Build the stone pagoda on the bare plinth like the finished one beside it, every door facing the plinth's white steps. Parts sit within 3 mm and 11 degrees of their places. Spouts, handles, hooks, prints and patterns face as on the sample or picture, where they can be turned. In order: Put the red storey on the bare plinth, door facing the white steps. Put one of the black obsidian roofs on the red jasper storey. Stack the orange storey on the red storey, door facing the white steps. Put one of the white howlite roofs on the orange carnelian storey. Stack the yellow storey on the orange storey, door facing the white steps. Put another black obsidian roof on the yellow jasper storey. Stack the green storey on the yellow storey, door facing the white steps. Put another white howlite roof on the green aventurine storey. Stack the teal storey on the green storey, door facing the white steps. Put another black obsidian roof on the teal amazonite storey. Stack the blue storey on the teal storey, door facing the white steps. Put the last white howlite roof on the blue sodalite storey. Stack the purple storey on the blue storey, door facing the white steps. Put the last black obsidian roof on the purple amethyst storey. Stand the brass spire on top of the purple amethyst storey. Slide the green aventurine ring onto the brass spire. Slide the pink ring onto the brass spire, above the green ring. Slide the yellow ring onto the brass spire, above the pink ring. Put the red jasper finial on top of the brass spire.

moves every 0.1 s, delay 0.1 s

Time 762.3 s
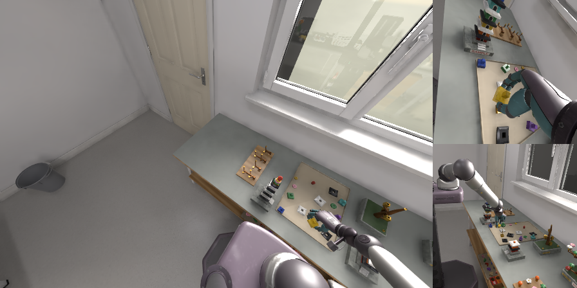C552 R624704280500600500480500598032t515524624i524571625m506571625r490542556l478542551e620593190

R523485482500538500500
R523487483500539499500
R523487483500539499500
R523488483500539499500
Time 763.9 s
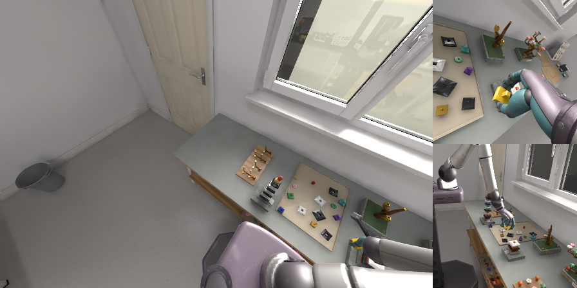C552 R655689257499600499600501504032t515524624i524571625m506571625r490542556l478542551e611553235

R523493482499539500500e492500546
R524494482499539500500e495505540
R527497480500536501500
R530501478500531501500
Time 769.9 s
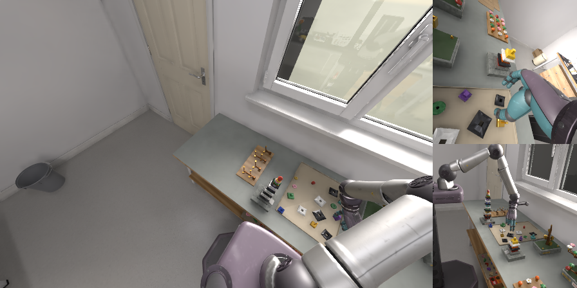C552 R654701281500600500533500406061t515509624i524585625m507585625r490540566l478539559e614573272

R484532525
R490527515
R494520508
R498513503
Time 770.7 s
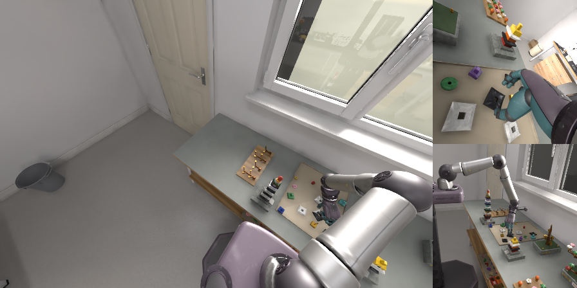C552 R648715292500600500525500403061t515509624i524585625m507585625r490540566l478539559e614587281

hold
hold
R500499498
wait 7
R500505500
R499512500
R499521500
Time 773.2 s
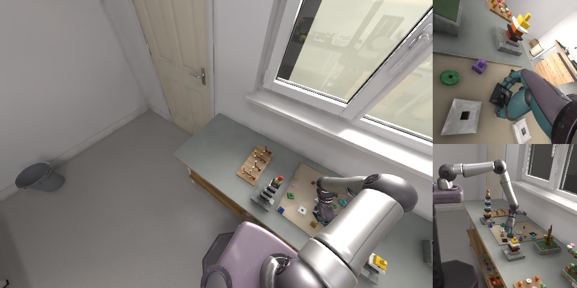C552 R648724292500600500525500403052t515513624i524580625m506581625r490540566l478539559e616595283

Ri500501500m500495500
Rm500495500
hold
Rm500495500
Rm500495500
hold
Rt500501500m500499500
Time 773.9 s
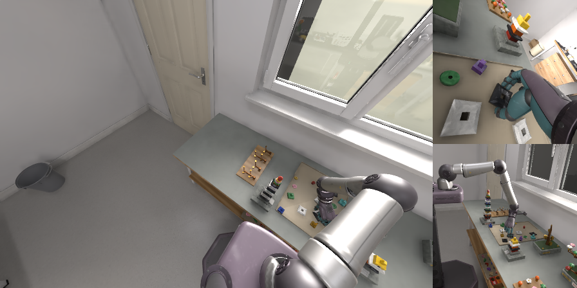C552 R648724292500600499525499403053t515511624i524580625m507578626r490540566l478539559e616595283

Rt500506500i499497500m500497499r500500499
Rt501511500i499495500m500495499r500500497l501501498
Rt501514499i499494500m500492499
Rr500500497l501501497
Rt501514498i500493499m500492498r500500497
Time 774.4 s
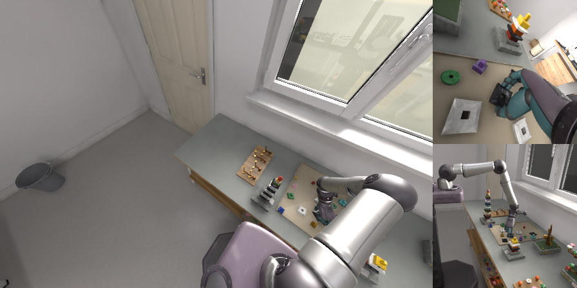C552 R648724293500600500525500403049t515514624i523578626m507578625r490540562l479540556e616595283

Ri500493499l500500498
Rr500500497l500500498
hold
Rr500501497l500501498
R499501499
R499497499r500501498l500501498
R499491499
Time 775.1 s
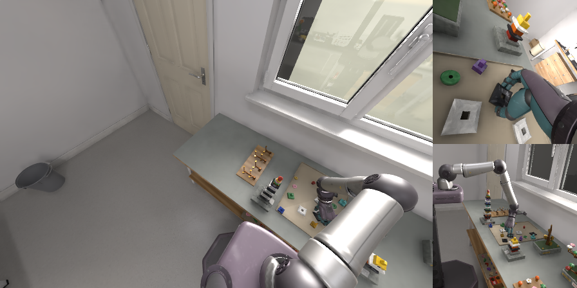C552 R648724293500600500525500403049t515514624i524578625m507578625r490541558l478541553e616595283

R499480499r500501498l500501498e496482499
R500471499
R500471499
R500477499r499502499
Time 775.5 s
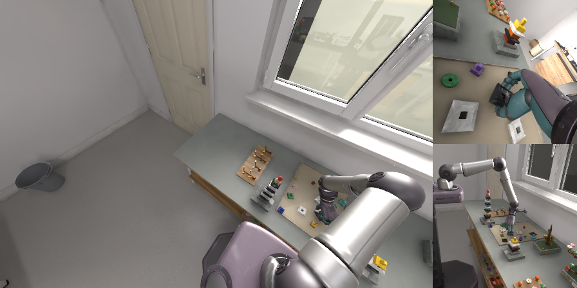C552 R648717292500600500525500403049t515514624i524578625m507578625r490542556l478542551e614589282

R499486499
hold
hold
R500498499
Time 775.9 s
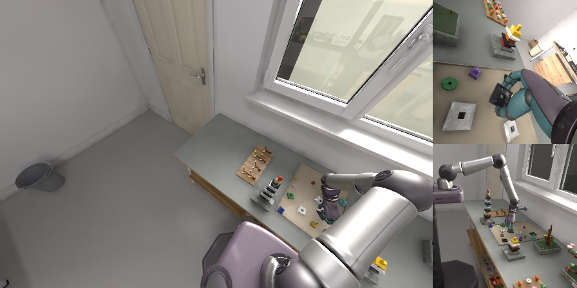C552 R647714292500600500525500403049t515514624i524578625m507578625r490543556l478542551e614586281

hold
R500499499
R500497499
R500492498
R504483492500499500500
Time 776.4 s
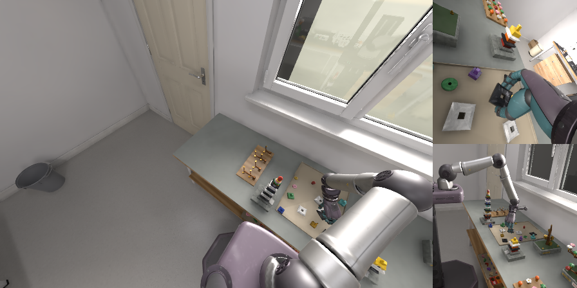C552 R648713292500600500525500403049t515514624i524578625m507578625r490543556l478542551e614586281

R508473484500498500500
R516464472500494500500
R523458460500487500500
R529455450500479500500
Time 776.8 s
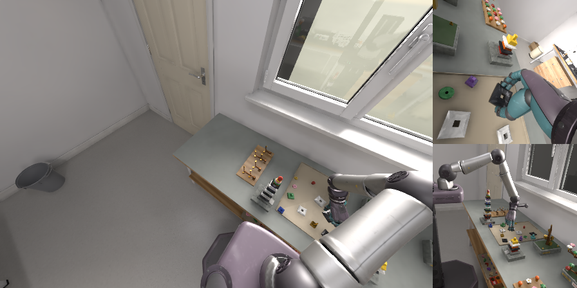C552 R651705287500600500528500404049t515514624i524578625m507578625r490543556l478542551e614579277

R532455444500474499500
R533457441500472499500
R533459440500472499500e487457460
R533464440500473500500e488464461
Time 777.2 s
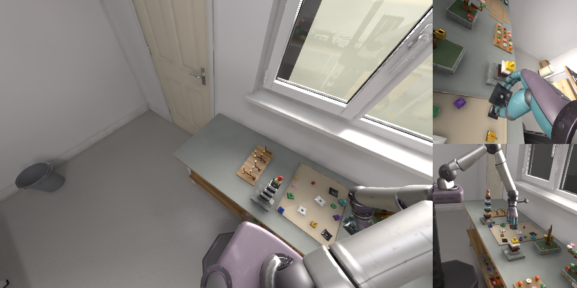C552 R661691270500600500554500416049t515514624i524578625m507578625r490543556l478542551e612564265

R531469443500475500500
R529478448500480500500
R526487453500486499500
R521496461500492499500
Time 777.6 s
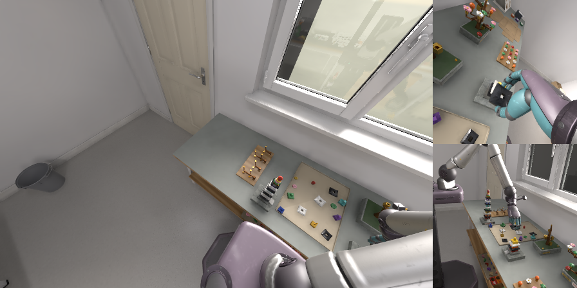C552 R672681250500600500575500434049t515514624i524578625m507578625r490543556l478542551e609553251

R516504470
R511508479
R507509487
R504506493
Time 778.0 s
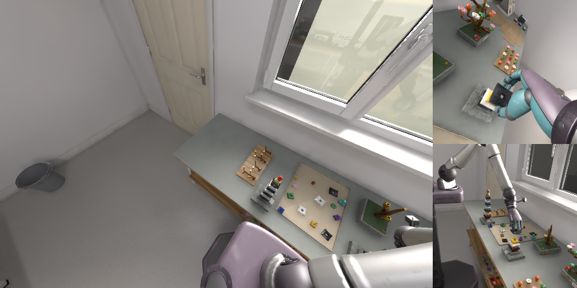C552 R677683242500600500577500437049t515514624i524578625m507578625r490543556l478542551e611555248

R501503496
hold
hold
hold
hold
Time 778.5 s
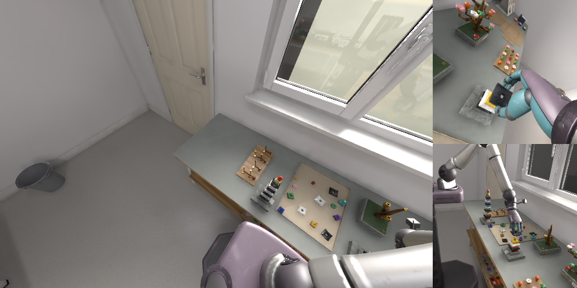C552 R677684241501600500577500436049t515514624i524578625m507578625r490543556l478542551e612555248

hold
R498499500
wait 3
R499499500
hold
hold
R499504499
R500509498501500500500
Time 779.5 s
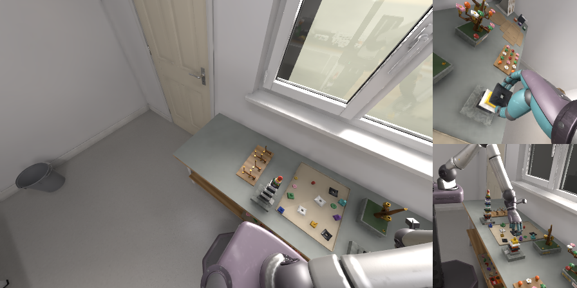C552 R677684241501600500577500436049t515514624i524578625m507578625r490543556l478542551e612555248

R500515498
R501519498
R500517498
R500513499
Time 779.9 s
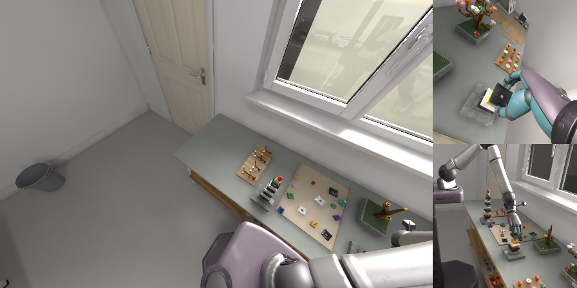C552 R678690241500600501577500436049t515514624i524578625m507578625r490543556l478542551e615559249

R499509499
R499506500
hold
hold
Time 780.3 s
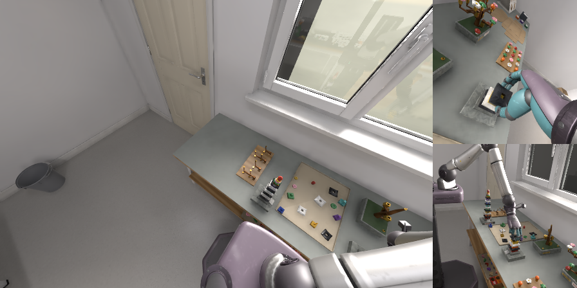C552 R678693241501600501577500437048t515514624i524578625m507578625r490543556l478542551e616561250

R499500499
hold
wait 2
R499504500
R498508500
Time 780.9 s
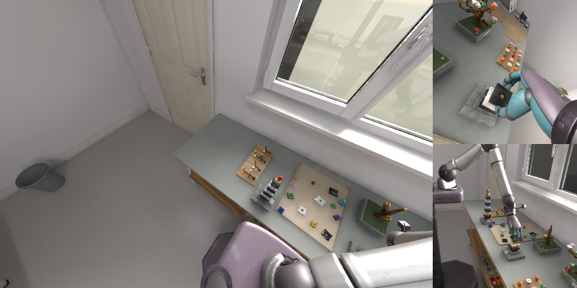C552 R678693241501600501577500436048t515514624i524578625m507578625r490543556l478542551e616562250

R498510500
R499509499
hold
hold
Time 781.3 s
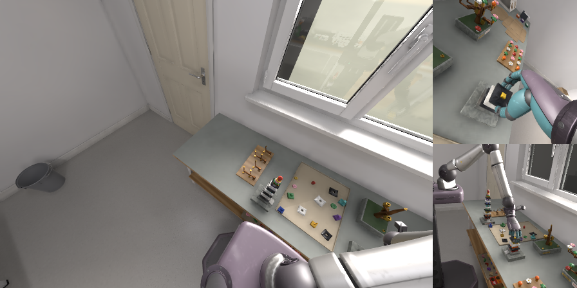C552 R678696240501600501577500436048t515514624i524578625m507577625r490543556l478542551e617564251

Rt500514498m499493499
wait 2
Rt500507500i500497500m500497500
Rt501500500i500500501m501500500
Rt500498500i500502500m500502500
Rt500496500i500504500m500504500
R499500500t500495500i500506499m500506500r500499502l500499501
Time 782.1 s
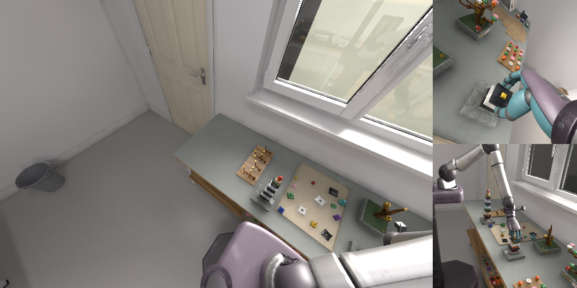C552 R678696240501600501577500436052t515512624i524579626m507579625r490543556l478542551e618564251

Rt500496500i500505500m500505500r501496504l501497503
Rt500499500r500499505l500499504
Rr500499503l500499503
Rt500501500r500501505l500501504
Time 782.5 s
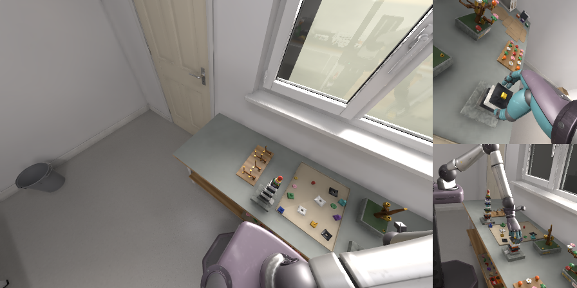C552 R678696240501600501577500436061t515508624i524585625m507584625r490541560l478540554e618564251

R499499500l501499505
hold
R499498500r500500502
R499495500
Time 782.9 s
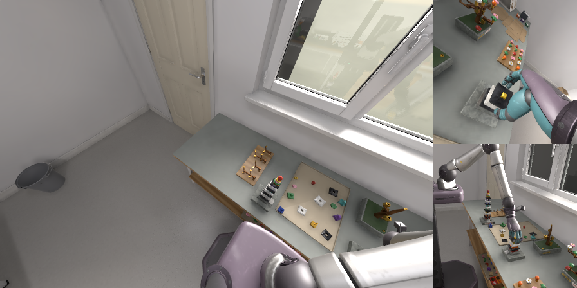C552 R678696241501600501577500436061t515509624i524585626m507584625r490541564l479539559e618564251

R499490500r500499501
R499482500t500506500i500495500m500495500r500499501
R498473501500499500500
R497469509500497500500i500495500m500495500
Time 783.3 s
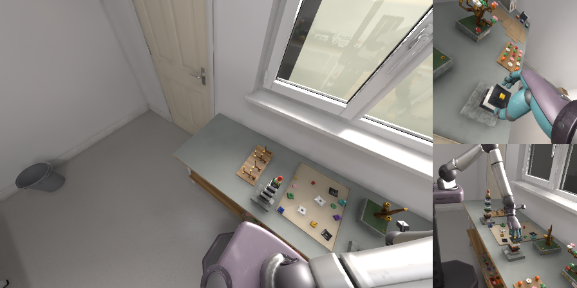C552 R678693241501600501577500436056t515511624i524582626m507582625r490540566l479539559e616562250

R496471523500494500500t500504500i500495500m500495500
R495478541501487500500t500504500
R493485558501477499500i500498500m500499500
R492491568502469499500i500498500m500499500
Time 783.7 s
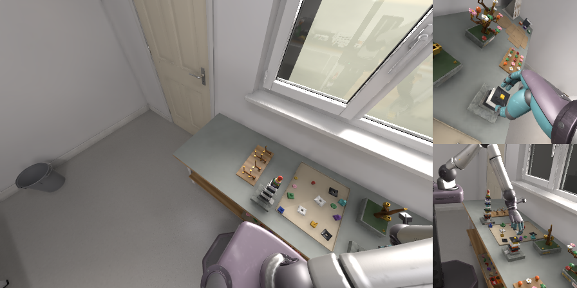C552 R677684252501600502585500447044t515517624i524577626m507576625r490540566l479539559e610555251

R491495572503463498500t500503500i500497500m500497500
R489499572503461499500t500499500i500499500m499500500
R486501572504460500500t499500500m499500500
R481501570504460500500t500499500m500501500
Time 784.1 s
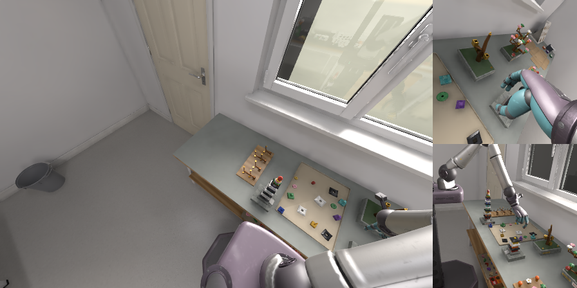C552 R674683275500600505599500486042t515518624i524575626m506576625r490540566l479539559e608554255

R474501568504459500500e512506477
R466501563504459500500e515508471
R458501558504459501500e516510468
R450501551504460501500
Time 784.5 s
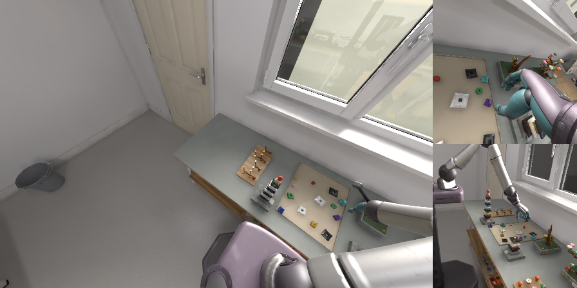C552 R666684294497600507597501525043t515518624i524575626m506576625r490540566l479539559e611555250

R443501544504460501500
R438501537504459502500
R435502532503459502500
R433506527503459502500
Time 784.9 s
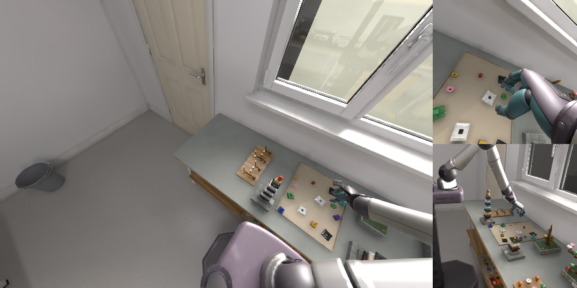C552 R645684310491599508572501570043t515518624i524575626m506576625r490540566l479539559e616559239

R433513524503460503500
R437524522502461503500
R443536520502463503500
R453546516501468503500
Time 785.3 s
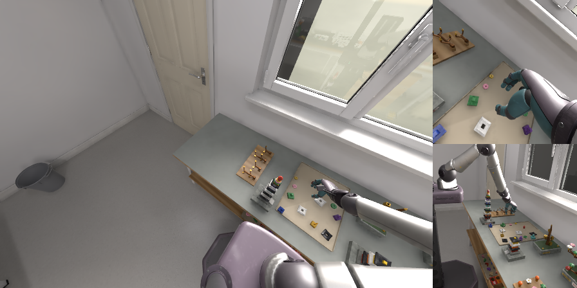C552 R625691318486599505535501594043t515518624i524575626m506576625r490540566l479539559e623569236

R465552512501477502500
R478550507501486501500
R487545503501493501500
R493535501
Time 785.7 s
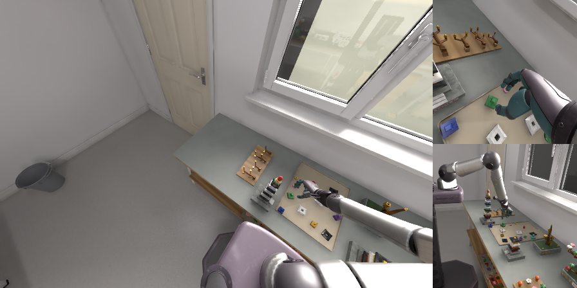C552 R616705321483599502515500599043t515518624i524575626m506576625r490540566l479539559e629583237

R497525500
R499515499
hold
hold
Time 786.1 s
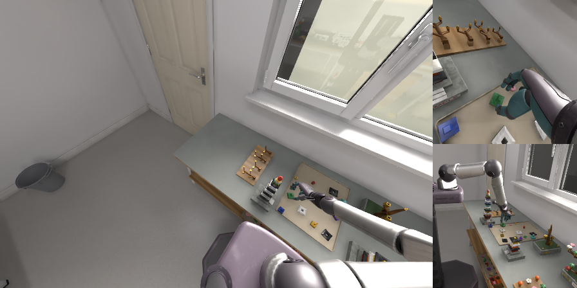C552 R615714321482598502514500599043t515518624i524575626m506576625r490540566l479539559e632594238

hold
hold
hold
hold
R500499500
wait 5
R500505500t500503500i500498500m500499500
R500511500500501500500t500508499i499496499m500497499r500500498l500500499
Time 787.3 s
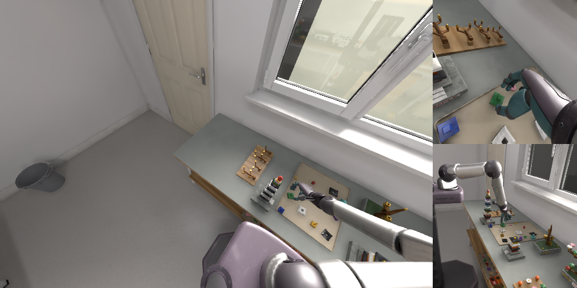C552 R615714321482598502514500599043t515518624i524575626m506576625r490540566l479539559e632594238

R499519500t500503500i500498500m500499500r499500500l501500500
R499524500t500506499i500496499m500496499r500500499l500500499
R499522500t500502501i500496501m500496501r500500501l500500501
R500516499i500496500
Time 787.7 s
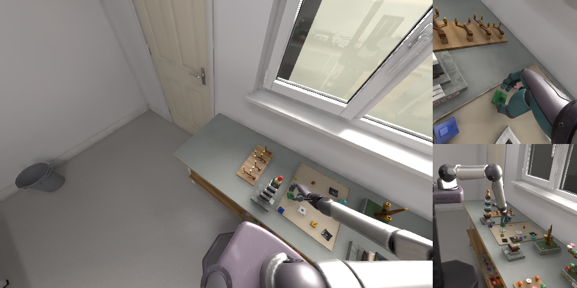C552 R615720321482598502515500599033t515524624i524571625m506573625r490540565l479539559e632599238

R499509499t500497501i500496501m500496501
Rt500501500i500498500m500499500
Rt500508498i499495499m500497499r500500499l500500499
Rt501517496i499494498m500495498r500500497l501500497
